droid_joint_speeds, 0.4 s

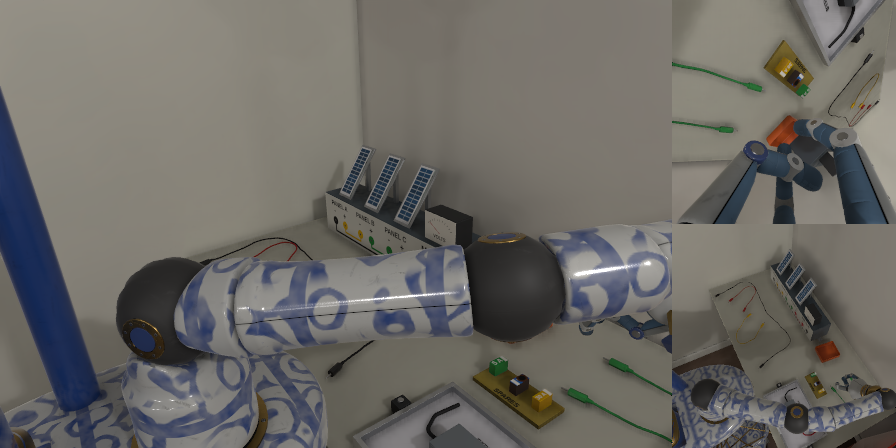R joints 48 81 77 41 -40 100 -107, 596 -165 142, -11 58 -81, -16 79 59, 31, tips 0 28 102, 18 11 147, -18 11 147. Torso joints 541. Base. Camera -7 -477 579, 46 80 -40, 85 -52 -7

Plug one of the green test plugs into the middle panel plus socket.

[0.02, 0.28, -0.06, 0.06, -0.16, -0.26, -0.11, 0.78, 0.000, 0.000, 0.000, 0.000, 0.000, 0.000, 0.000, 0.000, 0.000, -0.001, 0.000, 0.000, 0.000]
